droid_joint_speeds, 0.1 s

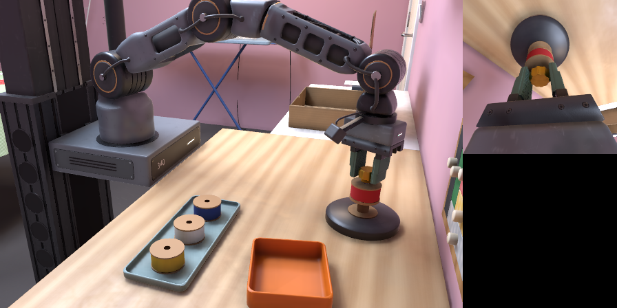R joints 11 57 53 0 70 -74, 659 -114 107, 0 0 -100, -89 45 0, 32. Torso joints 469. Base. Camera 657 -873 426, -31 88 -37, 94 34 0

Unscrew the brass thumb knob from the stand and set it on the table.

[-0.01, -0.03, 0.04, 0.00, -0.03, -2.06, 0.76, 0.000, 0.000, 0.000, 0.00]
